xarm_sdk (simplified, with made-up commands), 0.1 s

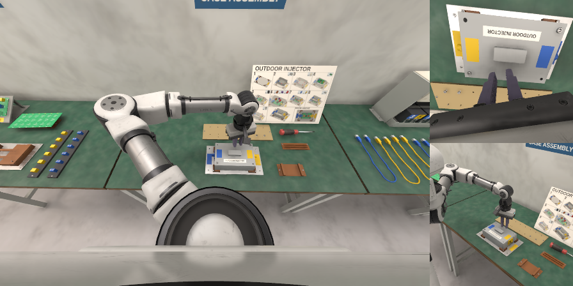R 614 -103 96, -1 0 -100, -30 96 0, 18. Base. Head 0 55. Camera 242 0 629, 57 0 -82, 0 -100 0
arm.set_servo_cartesian([613.8, -102.7, 96.1, 180.0, -0.4, -162.8])
arm.set_gripper_position(142)
base.move(0.0, 0.0, 0.0)
head.move(0.0, 55.0)

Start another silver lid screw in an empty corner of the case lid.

arm.set_servo_cartesian([647.8, -141.7, 96.1, 180.2, 0.0, -137.3])
head.move(0.0, 54.9)
